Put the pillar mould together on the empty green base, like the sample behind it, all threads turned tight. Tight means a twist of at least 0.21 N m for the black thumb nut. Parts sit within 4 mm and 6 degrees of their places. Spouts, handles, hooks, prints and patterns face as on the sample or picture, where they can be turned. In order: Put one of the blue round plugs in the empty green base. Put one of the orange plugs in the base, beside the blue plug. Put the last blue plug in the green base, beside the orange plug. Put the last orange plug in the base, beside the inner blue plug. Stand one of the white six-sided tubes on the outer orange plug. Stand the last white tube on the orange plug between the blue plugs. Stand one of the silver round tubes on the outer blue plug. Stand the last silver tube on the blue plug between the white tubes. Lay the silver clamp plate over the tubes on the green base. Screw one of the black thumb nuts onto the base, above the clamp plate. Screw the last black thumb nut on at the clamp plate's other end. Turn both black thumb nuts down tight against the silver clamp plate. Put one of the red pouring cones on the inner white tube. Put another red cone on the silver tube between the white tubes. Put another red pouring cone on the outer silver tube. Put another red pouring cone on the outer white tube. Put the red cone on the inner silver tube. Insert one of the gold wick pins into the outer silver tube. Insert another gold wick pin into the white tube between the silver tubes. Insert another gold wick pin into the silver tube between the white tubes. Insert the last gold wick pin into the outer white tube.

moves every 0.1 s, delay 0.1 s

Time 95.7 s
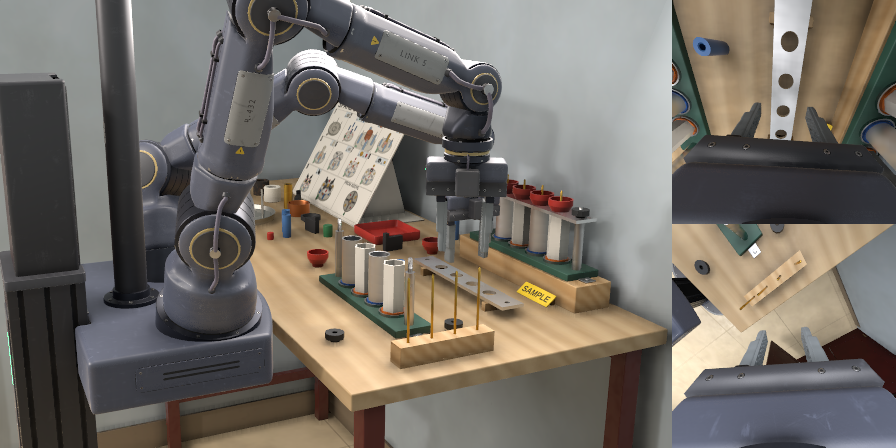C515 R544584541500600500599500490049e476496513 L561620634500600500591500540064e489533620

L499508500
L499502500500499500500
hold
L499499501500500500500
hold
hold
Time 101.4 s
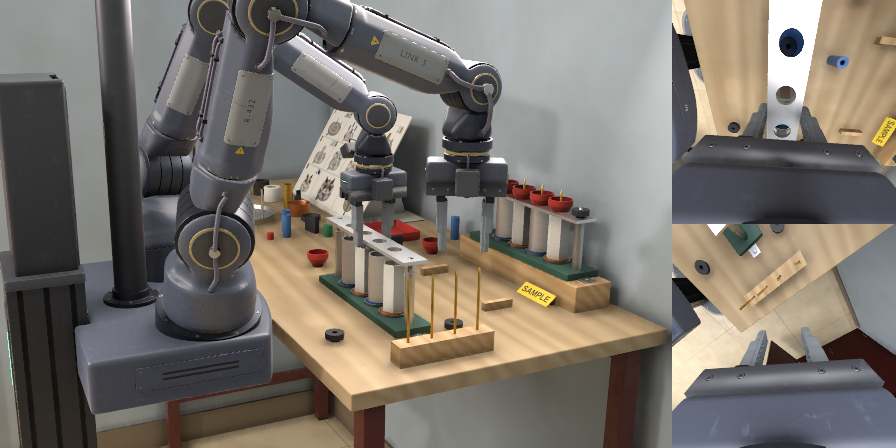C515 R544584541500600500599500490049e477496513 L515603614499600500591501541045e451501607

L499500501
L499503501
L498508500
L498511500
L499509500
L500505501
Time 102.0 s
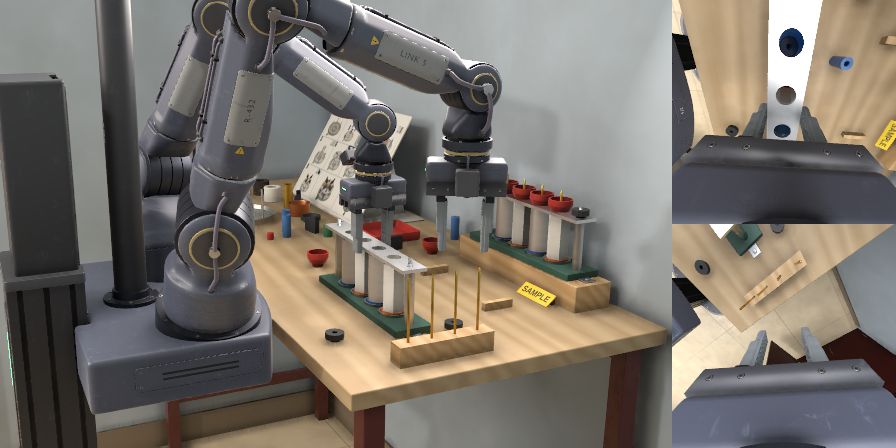C515 R544584540500600500599500490049e477496513 L515607614499600500591501541045e453502607

hold
hold
L498500500
hold
L498501500500500500513
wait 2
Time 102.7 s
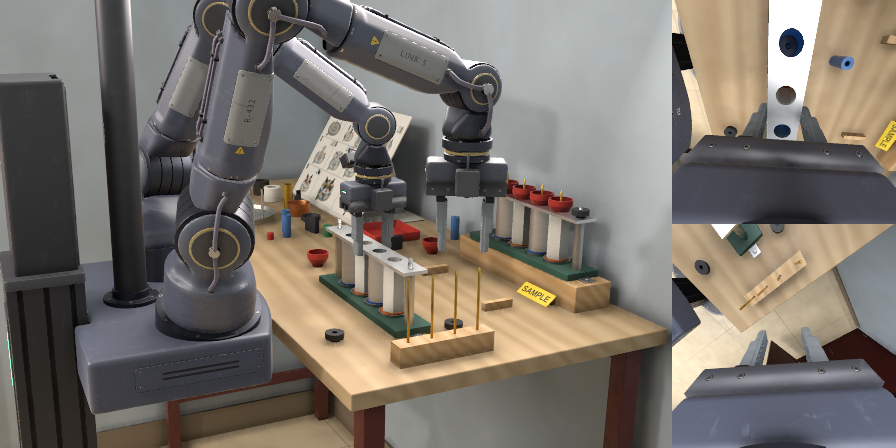C515 R544584541500600500599500490049e477496513 L515608615500600500591500541045e453502607

hold
hold
hold
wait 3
R499499499 L499498501
R501499495 L499495501
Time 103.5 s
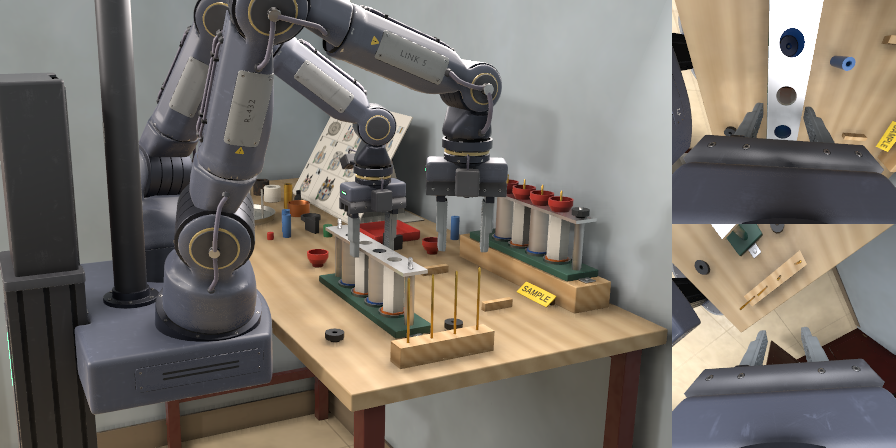C515 R544584541500600500599500490049e477496513 L515608614499600500591500541058e453502607

R505499486 L499488500
R509499477 L498481498500500500490
R510499473 L495475491
R510499474 L492473483
R506499482 L488480472
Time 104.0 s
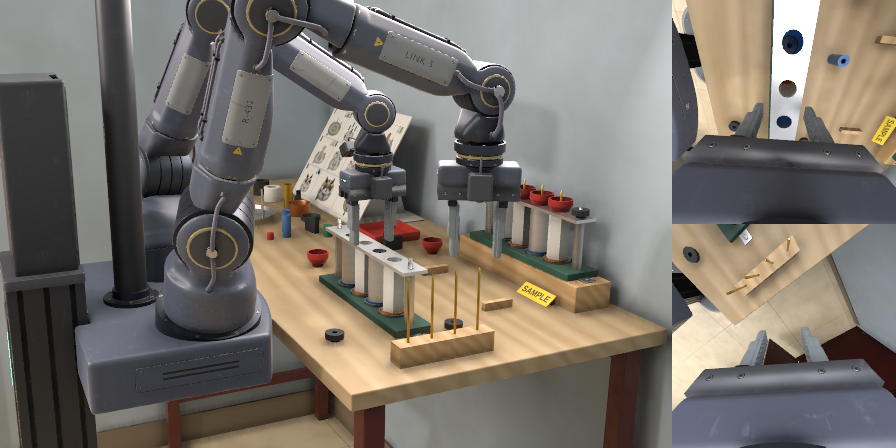C515 R548584532500600501600500490049e477497512 L515601613499600500591500541058e449500607

R502500491 L484489462
L481498454
R500499500 L479504452
L479511452
L481517454
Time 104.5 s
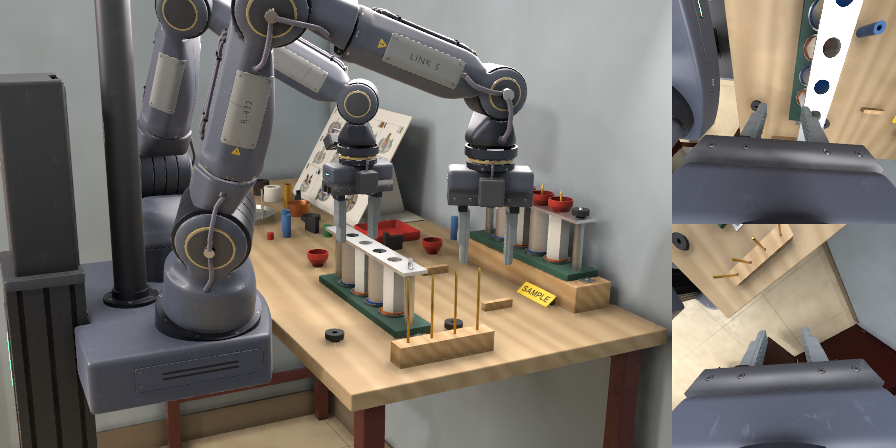C515 R550584527500600501599500490049e478497512 L505597590499600500591500541048e438500597

L485525463
L487534471
L491541481
L494544488
L496539494
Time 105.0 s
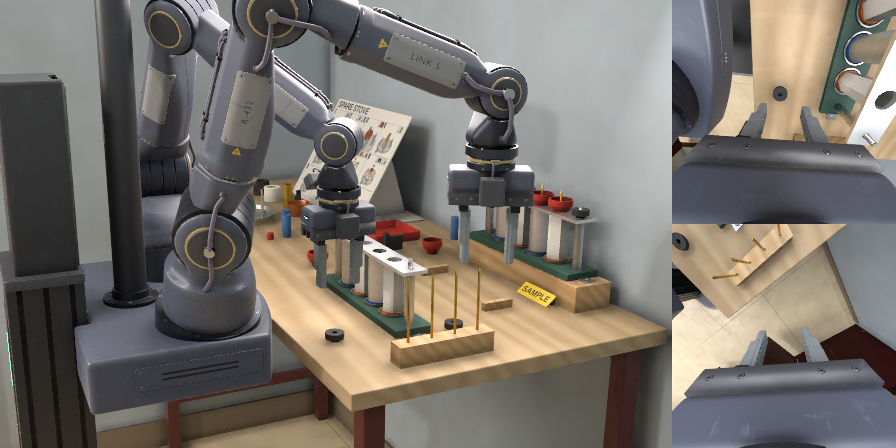C515 R550584527500600500599500490049e478497512 L499614574499600501591500541048e441507586

L497531497
L498518499
L499507500
L499501500500501499500
hold
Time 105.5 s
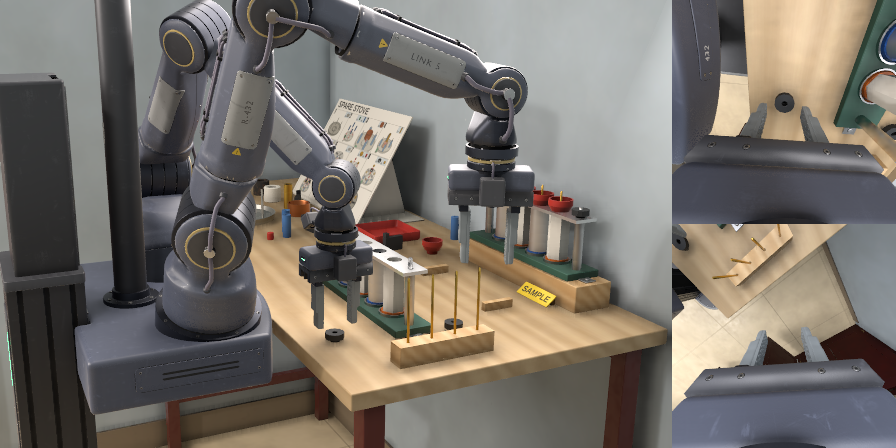C515 R550584527500600500599500490049e478497512 L498626572499600500591501541048e445511583

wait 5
R498499501
hold
hold
hold
L498502501
L498504502
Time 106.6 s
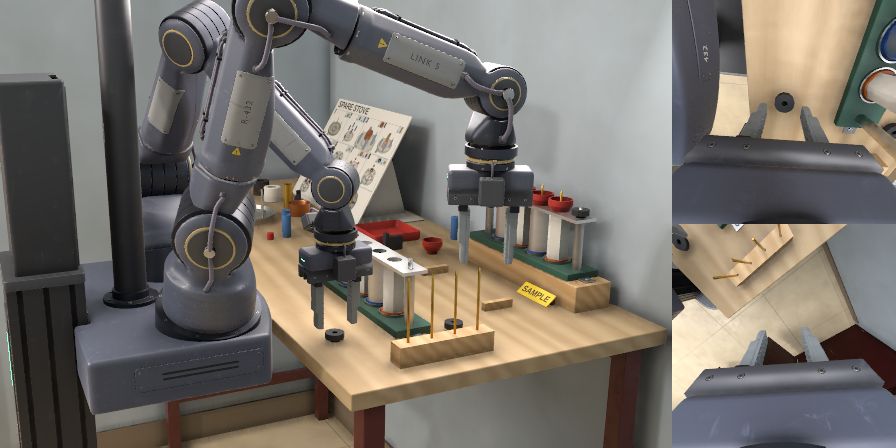C515 R550584527500600500599500490049e478497512 L499626572500600500592500540048e445511582

L498511502499499500500
L498515503499499500460
L499513503500500500460
L499507501500500500460
hold
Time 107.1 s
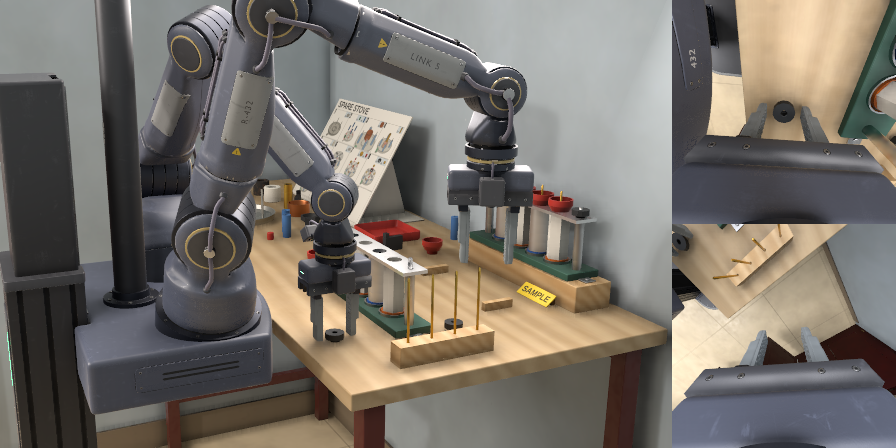C515 R550584527500600500599500490049e478497512 L498632573500600500591500541043e448513582

L499500500500500500464
hold
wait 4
L499498501
L499495501
L499486504500499500500
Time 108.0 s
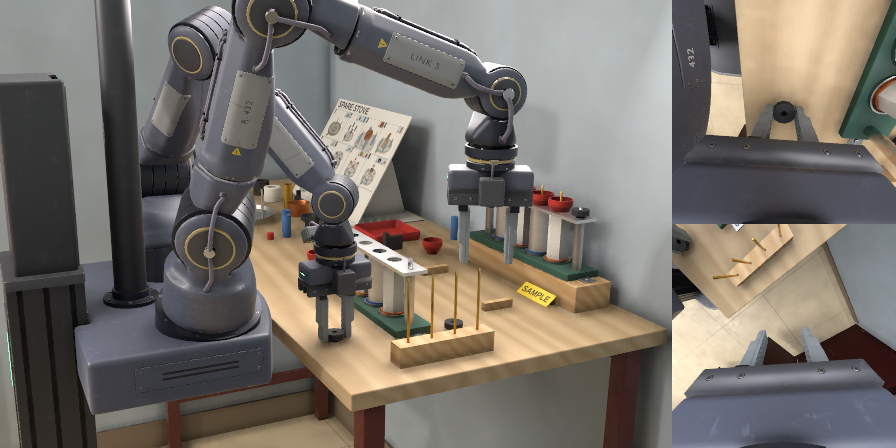C515 R550584527500600500599500490049e478497512 L498632573500600500591500541030e448513582

L499477507
L499465511500498500500
L499457516500496500500
L499456524500495500500e479480518
L499461530500494500500
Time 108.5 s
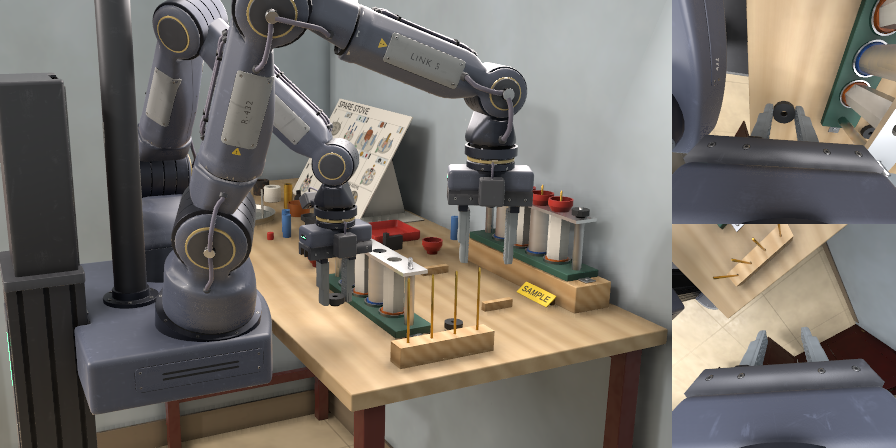C515 R550584527500600500599500490049e478497512 L498613580500600499589500546030e439504590

L500471538500492500500
L501480545501491500500
L501486552501490500500
L501488554500489500500
L500489554500489499500
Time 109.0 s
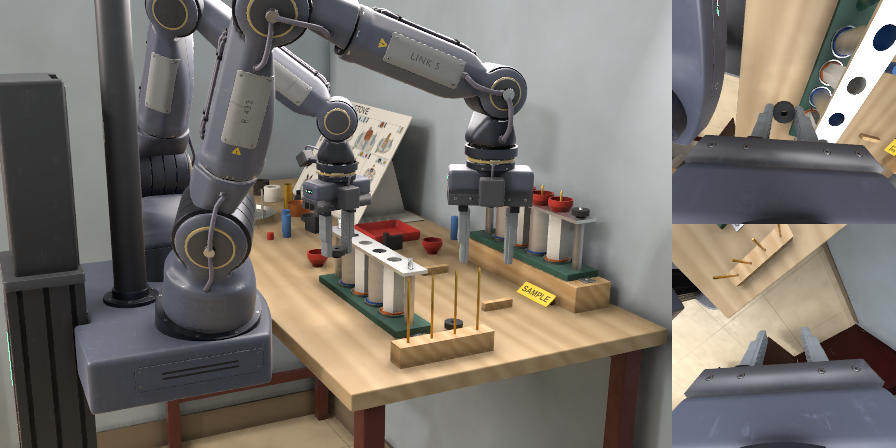C515 R550584527500600500599500490049e478497512 L499603604500600499580501560030e437497602

L500490555501489500500
L500490554501489500500
L501490554500489500500
L500491554500489500500
L500493550501490500500
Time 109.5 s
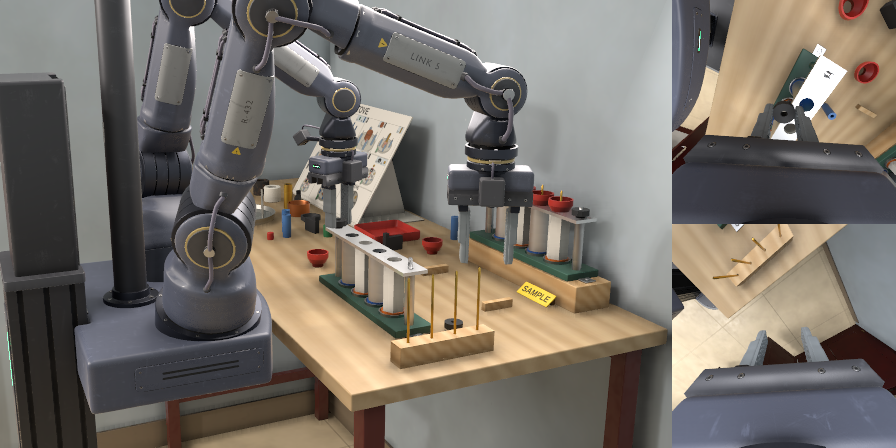C515 R550584527500600500599500490049e478497512 L500598630500600499568501574030e438495612

L500496540501492500500
L500499529500494499500
L500500518500496499500
L499500509
hold
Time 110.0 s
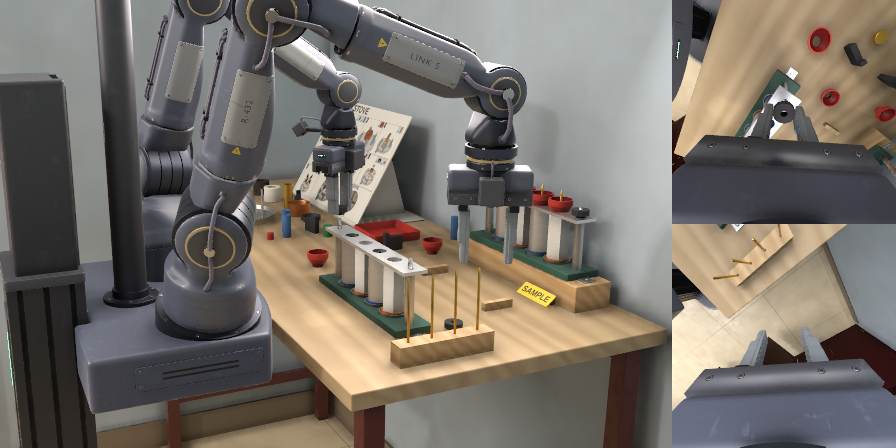C515 R550584527500600500599500490049e478497512 L501597646501600499559500581030e441494619

hold
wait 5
L499501500
L499503500
L499507500
L499509500
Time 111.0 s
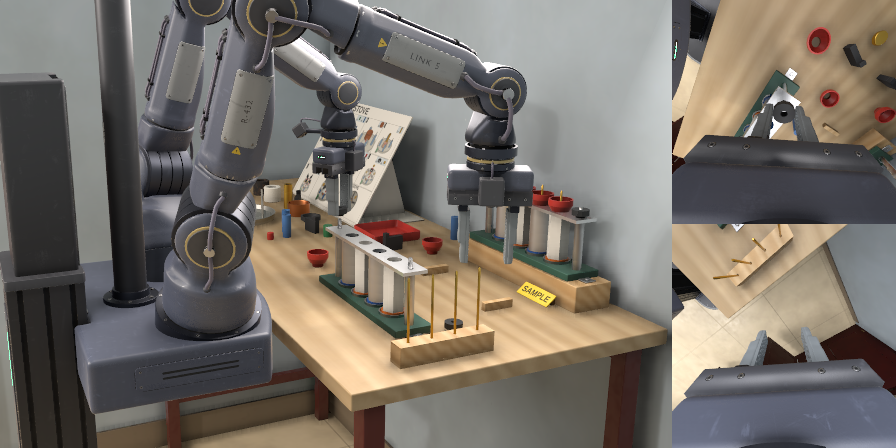C515 R550584527500600500599500490049e478497512 L501598646501600500559500581030e442494619

L499507500
L499504500500500500500
hold
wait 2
R499499502
R499500505500502500500
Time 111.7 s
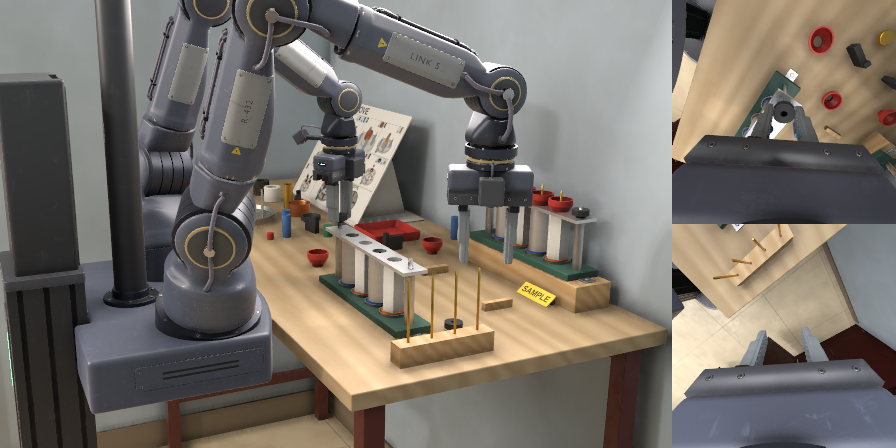C515 R550584527500600500599500490049e478497512 L501601646500600500558500581030e444495619

R498502513500505500500
R498504523500509500500
R498507534500513500500
R498509543500516500500
R497511549500519500500
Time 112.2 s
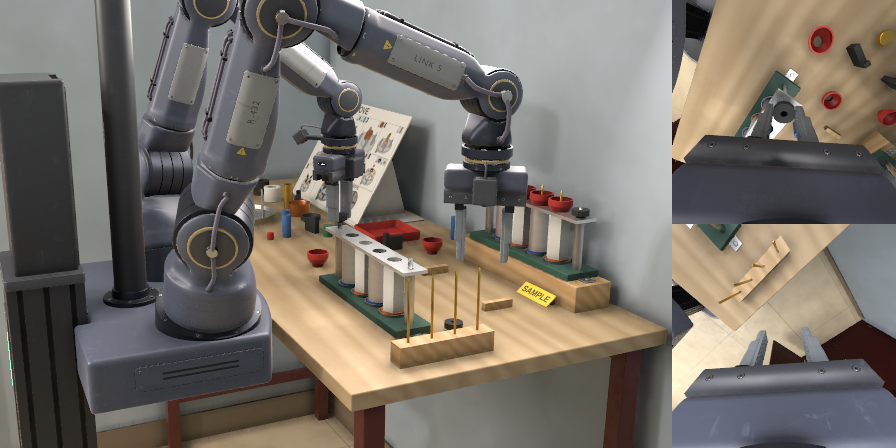C515 R550586536500600500597500478049e481497513 L501601646500600500558500581030e444495619

R497511549500520500500
R497511550500520499500
R498511550500519499500
R498515547500519500500
R498521543500518500500
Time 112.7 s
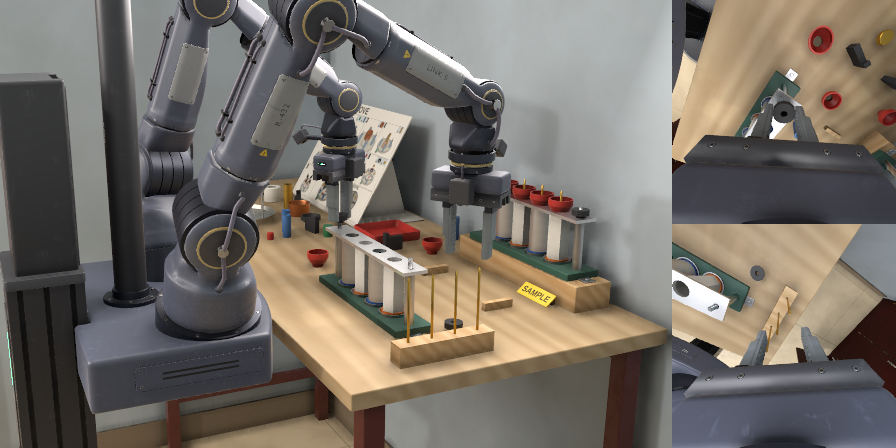C515 R549593562500600500584500446049e492499521 L501601646500600500559500581030e444495619

R498531536500515500500
R498540530501512500500
R498546523501509499500
R498547518500507499500
R498540512500505500500
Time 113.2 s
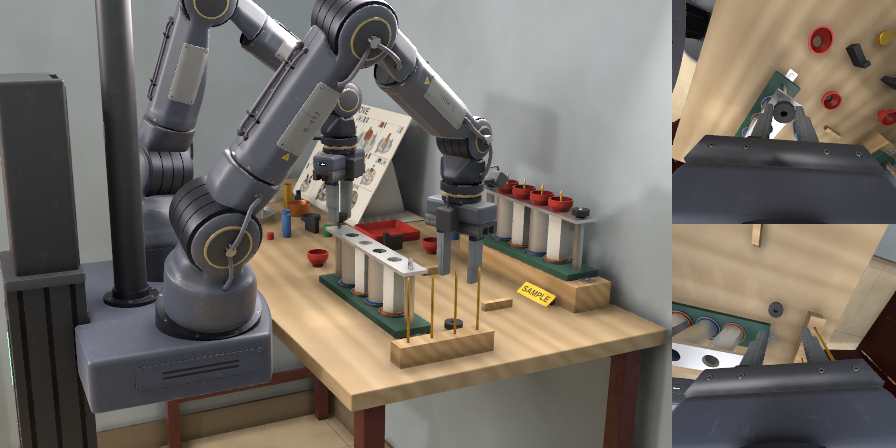C515 R549611580500600500567500426049e505506535 L501601646500600500559500581030e444495619

R499530508501503500500e517515511
R499518504
R499508501
hold
hold
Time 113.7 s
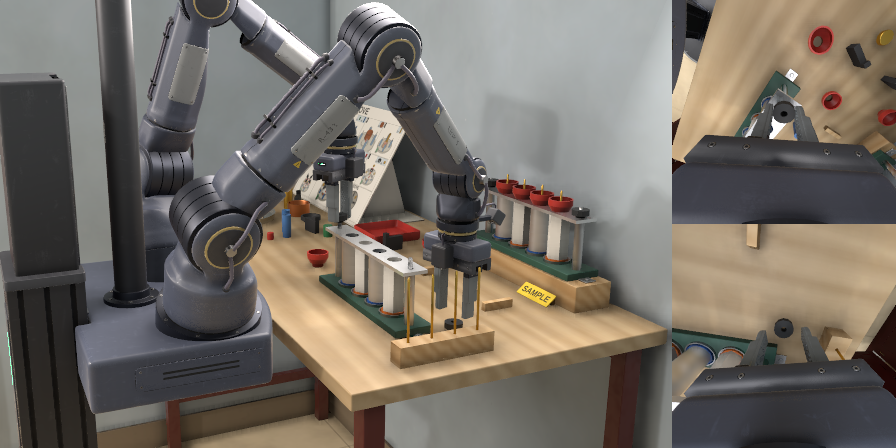C515 R549625584500600500563500423049e512512541 L501601646500600500558500581030e444495619

hold
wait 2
R499501500
R499505500500501500500
R499511500
R499516500499501500460
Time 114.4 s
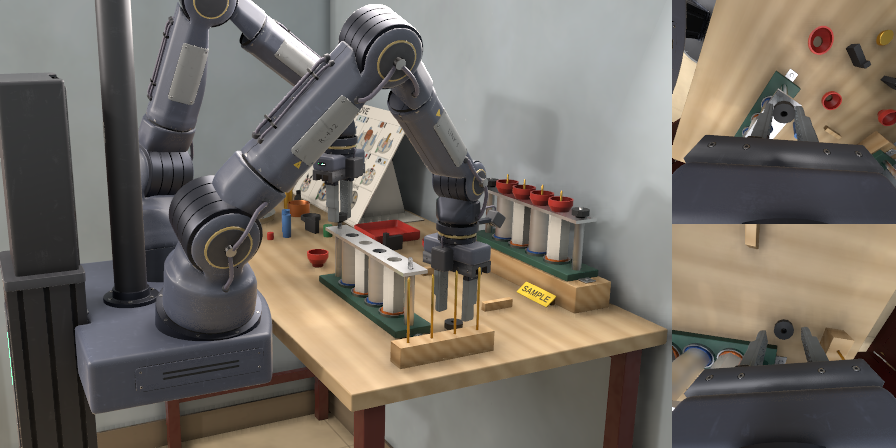C515 R549628584500600500563500422049e514513542 L501601646500600500559500581030e444495619

R499514500499500500460
R499508500500500500460
hold
hold
R500499500500500499461
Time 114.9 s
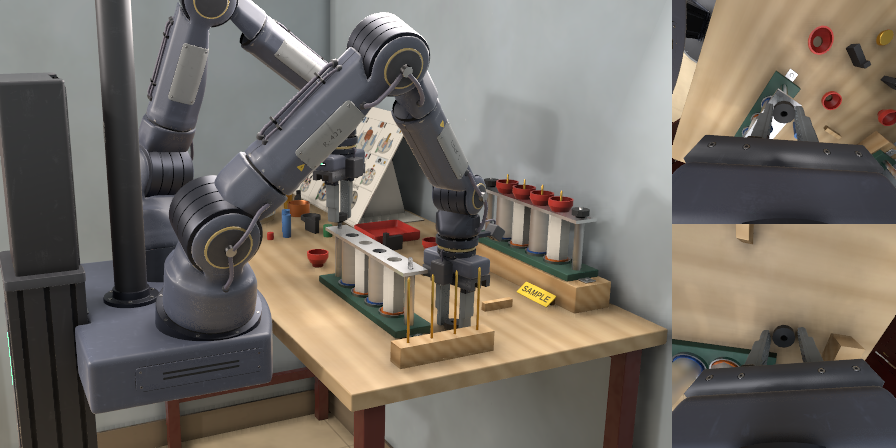C515 R549632584500600500563500422033e516515543 L501601646500600500559500581030e444495619

hold
hold
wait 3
R499497500
R498494500
R498486500500499500500
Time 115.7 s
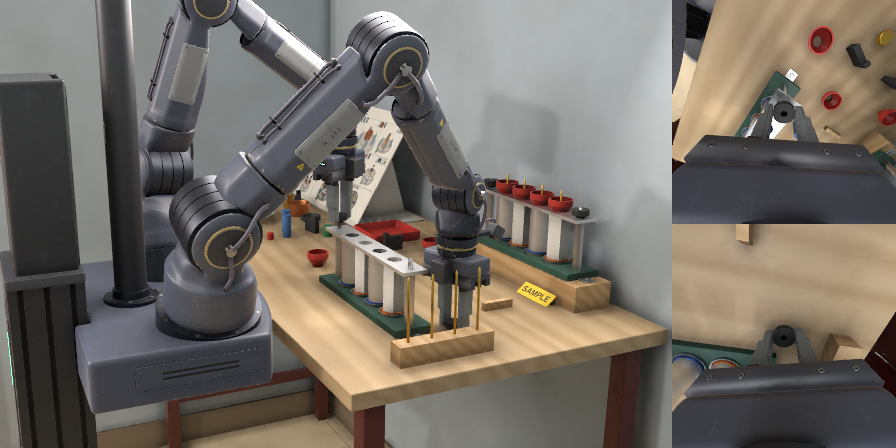C515 R549631584500600500563499422031e515514543 L501601646500600500559500581030e444495619

R497476500500498500500
R495464500500495500500
R492455500500492500500
R489452499500489501500
R487453499500487501500
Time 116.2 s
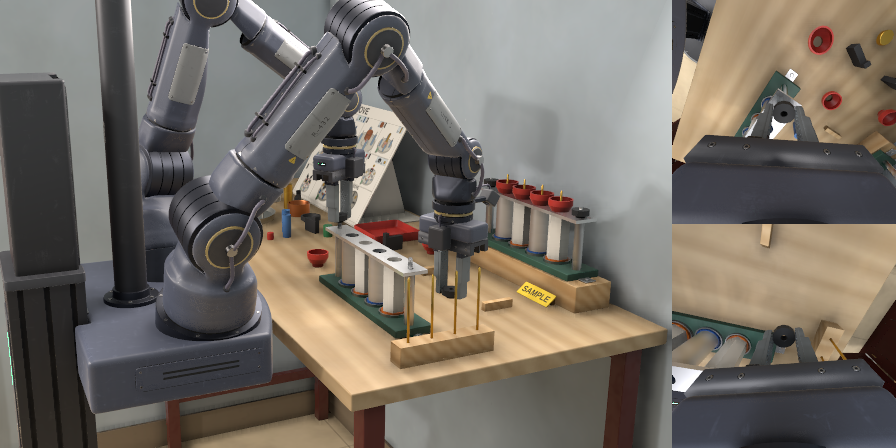C515 R546612584500600500571500430031e505506536 L501601646500600500559500581030e444495619

R486460499500485500500
R485468499500483500500
R484479498500482500500
R484486498500482500500
R484492499500482500500
